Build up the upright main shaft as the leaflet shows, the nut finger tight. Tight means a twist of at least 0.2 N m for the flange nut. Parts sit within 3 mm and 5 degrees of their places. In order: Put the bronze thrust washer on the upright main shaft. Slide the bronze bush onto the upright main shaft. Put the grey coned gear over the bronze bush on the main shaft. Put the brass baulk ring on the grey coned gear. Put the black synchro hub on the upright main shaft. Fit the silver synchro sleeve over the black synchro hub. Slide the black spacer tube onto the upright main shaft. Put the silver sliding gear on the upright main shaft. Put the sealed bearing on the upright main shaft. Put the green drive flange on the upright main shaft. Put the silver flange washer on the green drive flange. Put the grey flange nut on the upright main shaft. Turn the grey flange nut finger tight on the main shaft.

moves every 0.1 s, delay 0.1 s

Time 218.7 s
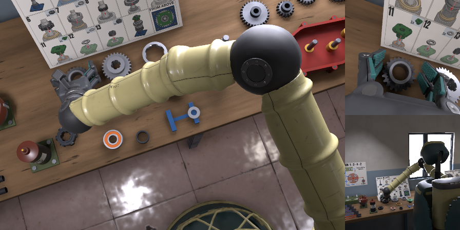C579 R428760330477571567595500532080e538647301

R500501500500500500460
R500501500500500500490
R500501500500500500490
R500501500500500500490
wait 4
R500495500
R501488500e505494500
R504475500e512486499
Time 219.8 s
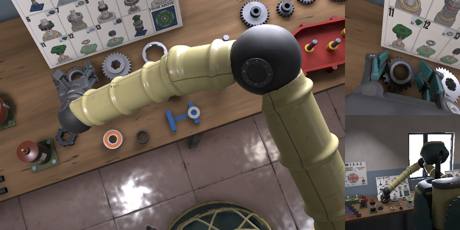C579 R428759330477571567595500532077e538647301

R510466501e518479497
R523462502e529473498
R535465502e538471500
R541466503e542473501
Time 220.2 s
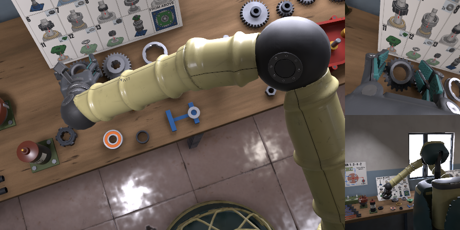C579 R435745331477571567595500532076e546639300

R542468504e544474499
R542469504e545475497
R543469503e546476496
R544470503e548478495
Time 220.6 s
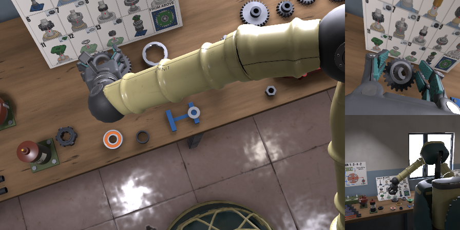C579 R453732333477571567595500533076e566627300

R544471504e549481494
R544472504e550483492
R545472504e551484491
R546473504e552486490
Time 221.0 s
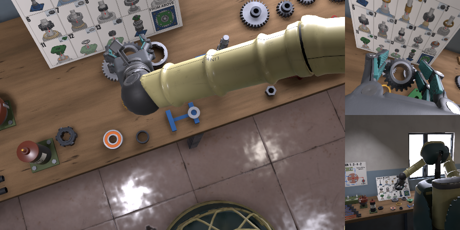C579 R473720334477571567595500533076e587618297

R547475504e553489488
R547477504e554492487
R547477504e554495486
R548478504e555497485
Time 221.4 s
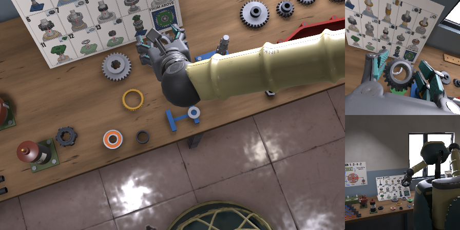C579 R493710336477571567594500533076e611614293

R549480504e556500484
R549480504e556503482
R548482504e554506481
R544487503e548509484
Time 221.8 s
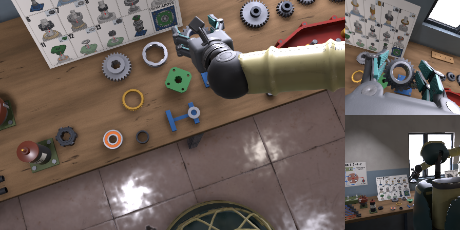C579 R515701338477571567595500533076e636614286

R537494503e540511487
R526500502
R515502501
R506501500
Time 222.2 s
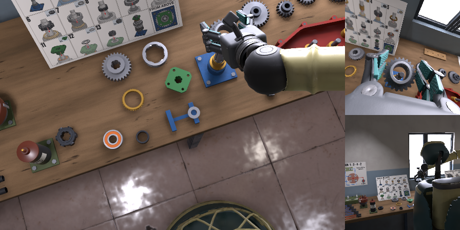C579 R529700340477571567595500532076e653619280

hold
hold
hold
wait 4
R500503501
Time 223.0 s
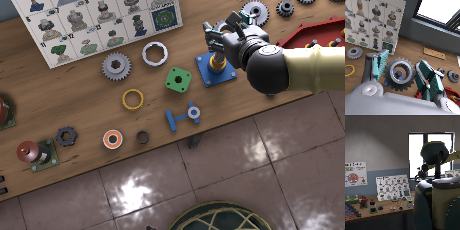C579 R530700340477571567595500532076e655619280

R501509503
R501518503
R501525500e497510513
R500528499e496512515
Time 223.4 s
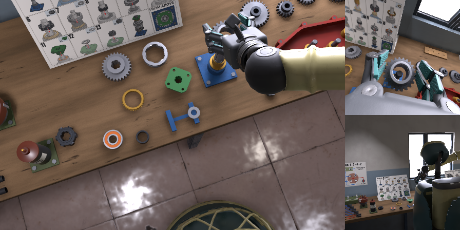C579 R530706341477571567595500532076e654620282

R500528499e494511514
R500528499e494511514
R500528498
R500529499
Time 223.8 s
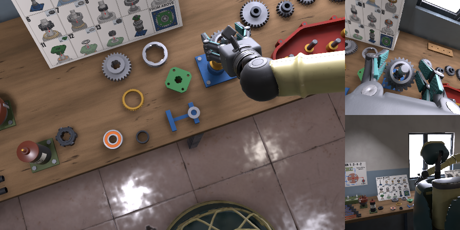C579 R530720341477571567595500532076e651625289

R500528499
R500528499e494515515
R500527498e495517515
R500521499
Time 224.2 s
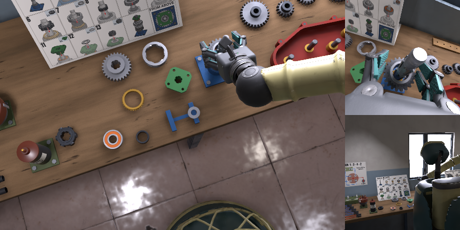C579 R530733341477571567595500532076e648631295

R500514499
R500510498
R500510498
R500513499
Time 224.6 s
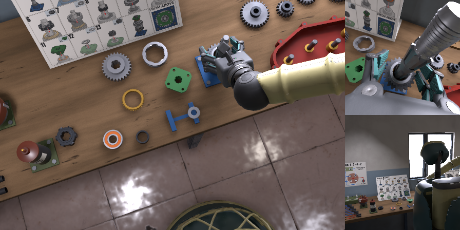C579 R530740341477571567595500532077e646635299

R500515500
R500512500
R500507499e500508505
Re502504502
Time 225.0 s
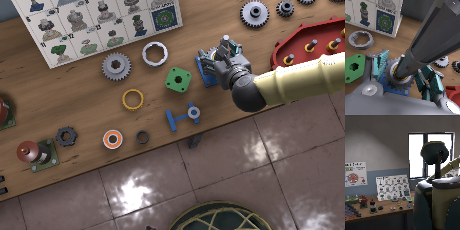C579 R530746341477571567595500532077e644638302

R500501499
hold
hold
R500499499
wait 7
R500500500500500500514
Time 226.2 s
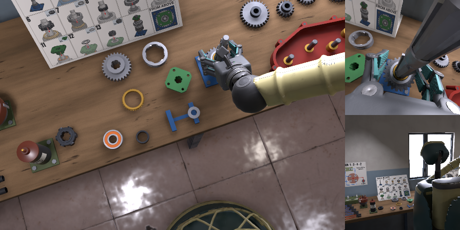C579 R530746341477571567595500532076e644639303

hold
hold
hold
R500499498
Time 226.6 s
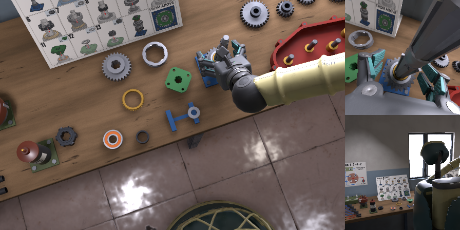C579 R530746341477571567595500532091e644639303

R501497495
R502495490
R506488481
R506482472e511489488
